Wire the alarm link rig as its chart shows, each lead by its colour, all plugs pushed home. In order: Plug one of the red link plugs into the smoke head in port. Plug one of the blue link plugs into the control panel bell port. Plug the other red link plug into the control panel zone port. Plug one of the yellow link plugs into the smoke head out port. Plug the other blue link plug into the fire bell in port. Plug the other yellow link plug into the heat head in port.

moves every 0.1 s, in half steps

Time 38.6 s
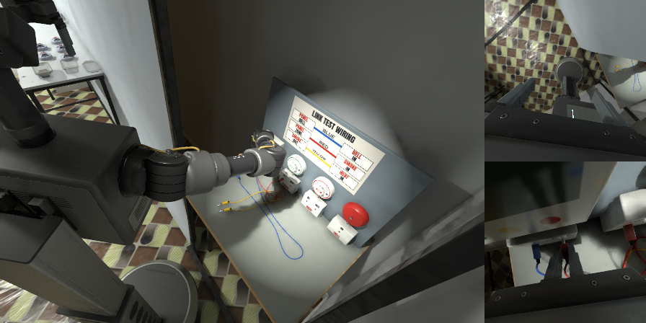C546 R554732464535590527561500421013e538643390 L369579422500600500599500487110e318520381

R528498522
R522500516
hold
R514498510
hold
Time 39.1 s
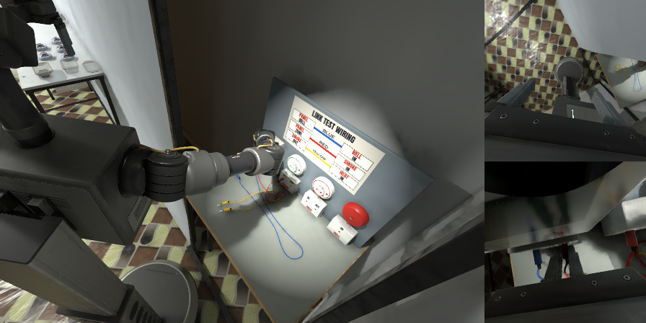C546 R556732466535590527562500421013e537643392 L369579422500600500599500487110e318520381

hold
R507498503
R499498498
hold
hold
R499496498
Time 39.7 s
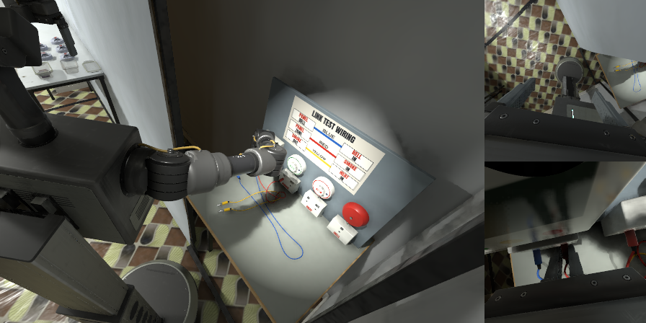C546 R556732466536589528561500421013e538643390 L370579423500600500599500487110e318520382

hold
hold
R499498498500500500513
hold
hold
